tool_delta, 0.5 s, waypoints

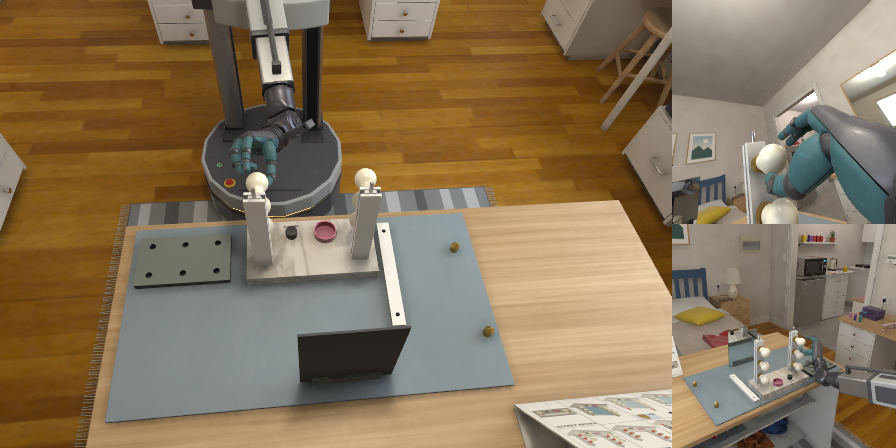R -128 730 610, 9 9 -99, -65 -75 -13, 51, tips 15 14 122, 24 80 123, 6 80 123, -9 30 76, -18 32 67. Base. Camera 973, 4 83 56, 100 -5 0

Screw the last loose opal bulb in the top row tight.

R502498499492493376499t500500500i500500500m500500500r500501502l500501504 B500500500
